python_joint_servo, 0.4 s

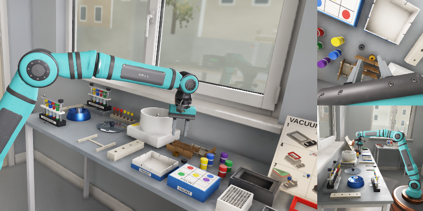R joints 46 22 75 0 82 -70, 628 -594 134, 1 0 -100, -40 91 0, 38. Camera -383 -913 533, 89 38 -26, 41 -90 10
arm.servo_j([0.810, 0.390, 1.317, 0.007, 1.428, -1.227])
arm.gripper.move(0.038)

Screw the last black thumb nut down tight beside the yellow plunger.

arm.servo_j([0.840, 0.453, 1.344, 0.001, 1.341, -1.302])
